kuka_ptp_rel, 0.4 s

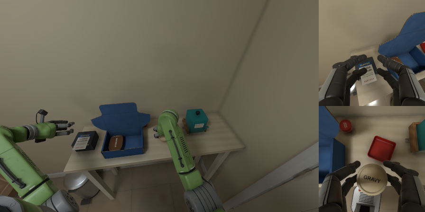R joints -24 -5 64 64 37 -123 145, 568 -6 140, 40 6 -92, 17 -98 1, 52, tips 18 -34 147, 18 34 147, -18 37 147, -18 -37 147. L joints 56 -7 73 62 87 -123 87, 502 503 262, 75 -13 -64, -17 -98 0, 24, tips 18 20 146, 18 -20 146, -18 -19 146, -18 20 146. Torso joints 757. Base. Camera 118 5 734, 77 3 -64, 4 -100 0

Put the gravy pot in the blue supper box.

R: PTP_REL {A1 -10.84, A2 9.45, A3 -3.04, A4 -9.65, A5 -5.87, A6 2.92, A7 8.07}
R: GRIP(52.0)
R: SET_middle({middle_x 0.0, middle_y -3.2, middle_z -1.1})
R: SET_ring({ring_x 0.0, ring_y 3.0, ring_z -1.0})
L: PTP_REL {A1 -0.01, A2 -0.06, A3 0.04, A4 0.05, A5 0.01, A6 -0.02, A7 0.03}
L: GRIP(23.9)
